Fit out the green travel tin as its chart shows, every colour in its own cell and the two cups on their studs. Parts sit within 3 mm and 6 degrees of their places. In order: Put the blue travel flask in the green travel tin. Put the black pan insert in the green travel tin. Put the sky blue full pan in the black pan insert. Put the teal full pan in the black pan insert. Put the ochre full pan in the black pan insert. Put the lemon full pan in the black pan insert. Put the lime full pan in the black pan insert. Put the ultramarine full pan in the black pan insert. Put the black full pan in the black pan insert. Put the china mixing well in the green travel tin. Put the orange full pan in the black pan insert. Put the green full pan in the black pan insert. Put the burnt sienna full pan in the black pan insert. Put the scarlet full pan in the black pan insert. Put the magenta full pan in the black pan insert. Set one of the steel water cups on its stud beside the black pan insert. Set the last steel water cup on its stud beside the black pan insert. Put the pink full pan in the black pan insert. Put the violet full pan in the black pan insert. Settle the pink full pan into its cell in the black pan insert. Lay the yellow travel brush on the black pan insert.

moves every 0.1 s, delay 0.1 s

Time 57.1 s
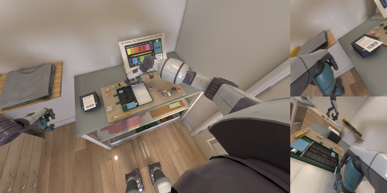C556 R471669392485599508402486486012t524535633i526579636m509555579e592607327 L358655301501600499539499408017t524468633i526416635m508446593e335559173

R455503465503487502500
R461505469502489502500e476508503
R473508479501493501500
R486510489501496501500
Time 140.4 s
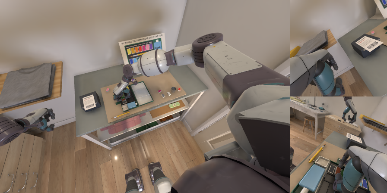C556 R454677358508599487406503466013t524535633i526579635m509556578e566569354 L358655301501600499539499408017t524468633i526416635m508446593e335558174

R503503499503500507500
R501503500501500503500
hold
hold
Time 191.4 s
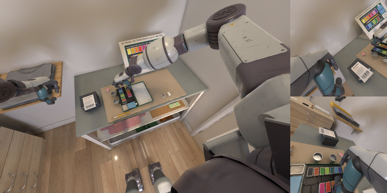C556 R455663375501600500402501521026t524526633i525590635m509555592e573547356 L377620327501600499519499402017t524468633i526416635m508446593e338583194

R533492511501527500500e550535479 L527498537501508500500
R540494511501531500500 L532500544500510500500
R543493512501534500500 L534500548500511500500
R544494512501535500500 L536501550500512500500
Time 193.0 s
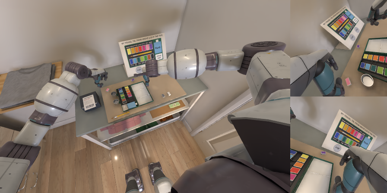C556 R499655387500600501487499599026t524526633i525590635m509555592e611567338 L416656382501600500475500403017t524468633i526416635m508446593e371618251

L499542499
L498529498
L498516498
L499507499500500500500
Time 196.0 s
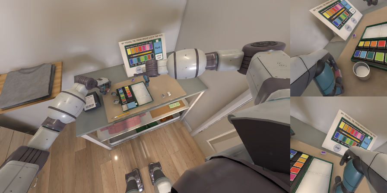C556 R499655387500600500487500599026t524526633i525590635m509555592e611567338 L416681382501600500475500403012t525465633i526419635m508446589e377625248

L503482499500502501500m500500496
L509476497500504501500
L521472492500510502500m500500496
L533476487501516503500
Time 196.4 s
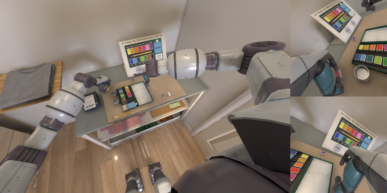C556 R499655387500600500487500599026t524526633i525590635m509555592e611567338 L418674381500600501472500404012t524465633i526420635m508446584e376624248

L545484482501522505500m500499497
L552493479501525506500
L555497479500526506500
L554499479500526506500m500499498
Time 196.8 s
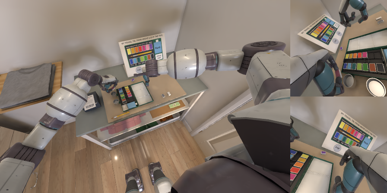C556 R499655387500600500487500599026t524526633i525590635m509555592e611567338 L435667375493600504446499416012t524465633i526420635m508445580e374622250

L555501479499526506500e508495518
L554505478499526506500e511497521
L547510482498523505500
L538517485498518504500
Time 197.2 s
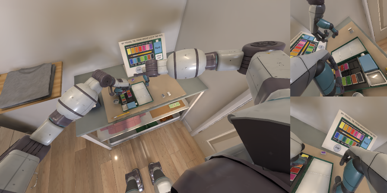C556 R499655388500600501487499599026t524526633i525590635m509555592e611567338 L457667366485599508420493441013t524465633i526420635m508444578e378620257

L523516492499511503500
L510514496
L502510498499501500500
hold
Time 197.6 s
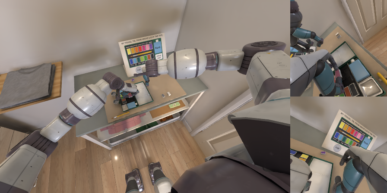C557 R499655387500600500487500599026t524526633i525590635m509555592e611567338 L467673362482598509411488456013t524465633i526420635m508444578e382622261

hold
hold
hold
L500503499498500499500
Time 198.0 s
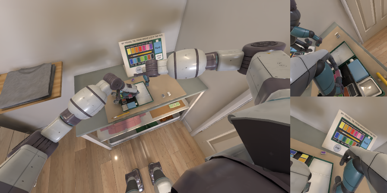C556 R499655387500600500487500599026t524526633i525590635m509555592e611567338 L468674362482598509411488456013t524465633i526420635m508444578e383622261

L500505499496500498500
L500506499
L500505500
L502503499
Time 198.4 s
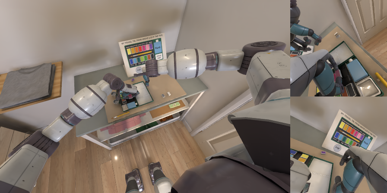C556 R499655387500600500487500599026t524526633i525590635m509555592e611567338 L468676361484599505411488457013t524465633i526420635m508444578e383622261

L503501499499500499500
L501502500497500494500
L498503501494501489500
L496504502493501487500
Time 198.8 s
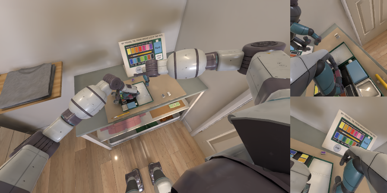C556 R499655387500600500487500599026t524526633i525590635m509555592e611567338 L468677361489599502410491457013t524465633i526420635m508444578e383623261

L497503503495500489500
L498502501497500494500
hold
hold
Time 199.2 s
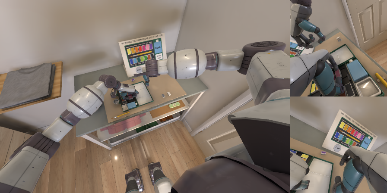C557 R499655387500600500487500599026t524526633i525590635m509555592e611567338 L468678361502600496409500458013t524465633i526420635m508444578e384624260

hold
Lt501496499i501504499
Lt500499500i500501500
Lt500501500i500499500
hold
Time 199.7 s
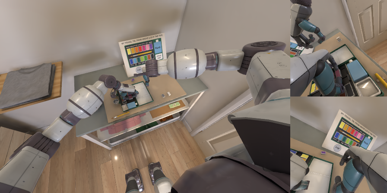C556 R499655387500600500487500599026t524526633i525590635m509555592e611567338 L468678361502600496409500458014t524466633i526419635m508444578e384624260

Lt500501500i500499500
Lt500501500i500499500
Lt500502500i500498500
hold
L500499500t500502500
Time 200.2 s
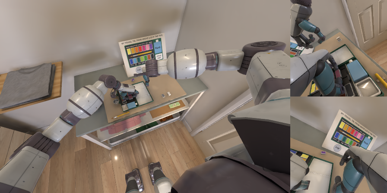C556 R499655387500600500487500599026t524526633i525590635m509555592e611567338 L468678361502600496409500458016t524467633i526418635m508444578e384624260

L500496500i499498500
L500491502m500501502
L500487510500498500500t500499500i500499500m500501507
L500486519500495500500m500499508
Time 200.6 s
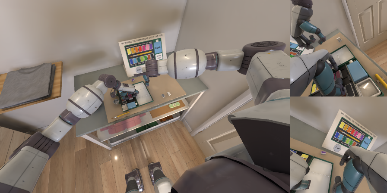C556 R499655387500600500487500599026t524526633i525590635m509555592e611567338 L468676361502600496409500458019t524469633i525415635m508444578e383623260

L501489532500492500500m500499509
L501492543501490500500m500500507
L501496552501488501500m500501506
L501499557502486502500m500501504
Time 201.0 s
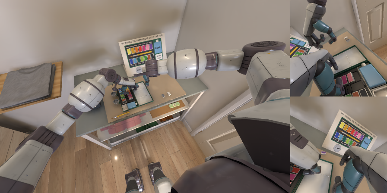C556 R499655387500600501487500599026t524526633i525590635m509555592e611567338 L468672374502600496414500449018t524468633i526415635m508444589e388621268

L502500559502485502500
L501501558503486501500
L501503553503487501500
L501508544503489501500
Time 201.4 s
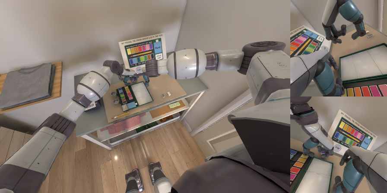C556 R499655387500600500487500599026t524526633i525590635m509555592e611567338 L469672398501600497426499433017t524468633i526415635m508446593e400618281

L501511529502493501500
L500512514502496501500
L499507505
L499503501
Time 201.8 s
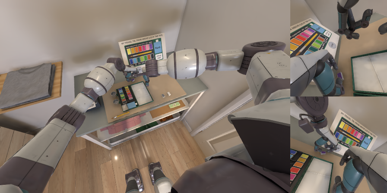C557 R499655387500600500487500599026t524526633i525590635m509555592e611567337 L469676411501600499434500425017t524468633i526415635m508445593e408615289

hold
hold
hold
hold
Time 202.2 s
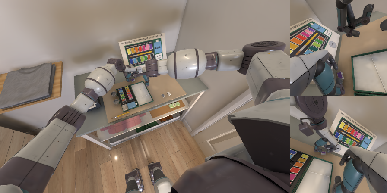C556 R499655387500600500487500599026t524526633i525590635m509555592e611567338 L469676411501600500434500425017t524468633i526415635m508446593e409616289

L500503500
L500507500
L500508500500499500500
L500507500
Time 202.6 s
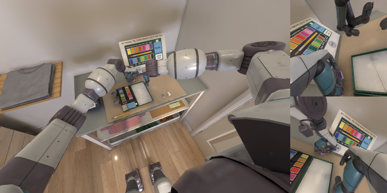C556 R499655387500600500487500599026t524526633i525590635m509555592e611567338 L469678411500600500434500425017t524468633i526415635m508445593e409616289

hold
L500502500
hold
hold
Lt500499500i500502500
